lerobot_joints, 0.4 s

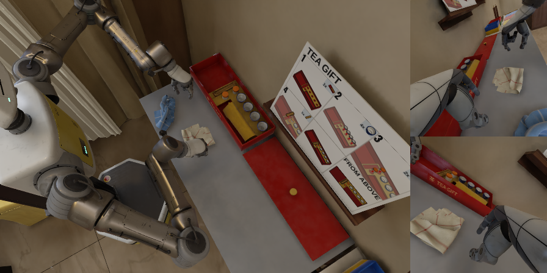R joints 44 57 -75 140 18 -92 97, 499 -181 108, 0 0 -100, 99 -11 0, 23, tips 14 22 134, 17 76 135, 6 47 80, -11 44 71. L joints 68 61 -85 120 62 -36 35, 575 98 136, -11 -10 -99, -62 78 -1, 31, tips 13 -18 134, 16 -83 136, 7 -47 80, -11 -44 71. Torso joints 758. Base. Camera 402 -562 1169, 14 37 -92, 88 -48 -6
{"right_j1.pos": 43.9, "right_j2.pos": 57.4, "right_j3.pos": -74.5, "right_j4.pos": 139.7, "right_j5.pos": 18.1, "right_j6.pos": -91.6, "right_j7.pos": 96.9, "right_grip.pos": 22, "right_thumb_x.pos": 14.0, "right_thumb_y.pos": 22.5, "right_thumb_z.pos": 134.0, "right_index_x.pos": 16.7, "right_index_y.pos": 76.3, "right_index_z.pos": 135.1, "right_middle_x.pos": 6.5, "right_middle_y.pos": 47.1, "right_middle_z.pos": 80.0, "right_ring_x.pos": -10.7, "right_ring_y.pos": 44.0, "right_ring_z.pos": 71.4, "left_j1.pos": 68.5, "left_j2.pos": 60.7, "left_j3.pos": -85.0, "left_j4.pos": 120.4, "left_j5.pos": 61.9, "left_j6.pos": -35.9, "left_j7.pos": 35.5, "left_grip.pos": 30, "left_thumb_x.pos": 13.2, "left_thumb_y.pos": -18.1, "left_thumb_z.pos": 134.1, "left_index_x.pos": 16.1, "left_index_y.pos": -83.4, "left_index_z.pos": 135.6, "left_middle_x.pos": 6.8, "left_middle_y.pos": -46.9, "left_middle_z.pos": 80.3, "left_ring_x.pos": -11.0, "left_ring_y.pos": -43.7, "left_ring_z.pos": 71.2, "t1.pos": 758.2, "forward.pos": 0.0, "left.pos": 0.0, "turn_left.pos": 0.0}

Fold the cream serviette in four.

{"right_j1.pos": 44.8, "right_j2.pos": 53.1, "right_j3.pos": -75.9, "right_j4.pos": 138.5, "right_j5.pos": 17.0, "right_j6.pos": -95.4, "right_j7.pos": 99.2, "right_grip.pos": 23, "right_thumb_x.pos": 13.8, "right_thumb_y.pos": 23.1, "right_thumb_z.pos": 134.0, "right_index_x.pos": 16.3, "right_index_y.pos": 78.6, "right_index_z.pos": 135.4, "right_middle_x.pos": 6.4, "right_middle_y.pos": 46.8, "right_middle_z.pos": 80.1, "right_ring_x.pos": -10.7, "right_ring_y.pos": 43.0, "right_ring_z.pos": 71.1, "left_j1.pos": 66.4, "left_j2.pos": 63.3, "left_j3.pos": -83.0, "left_j4.pos": 122.1, "left_j5.pos": 58.3, "left_j6.pos": -37.7, "left_j7.pos": 43.3, "left_grip.pos": 30, "left_thumb_x.pos": 13.2, "left_thumb_y.pos": -18.5, "left_thumb_z.pos": 134.1, "left_index_x.pos": 16.3, "left_index_y.pos": -82.9, "left_index_z.pos": 135.8, "left_middle_x.pos": 6.7, "left_middle_y.pos": -47.0, "left_middle_z.pos": 80.1, "left_ring_x.pos": -11.0, "left_ring_y.pos": -43.7, "left_ring_z.pos": 70.6, "t1.pos": 758.0, "forward.pos": 0.0, "left.pos": 0.0, "turn_left.pos": 0.0}
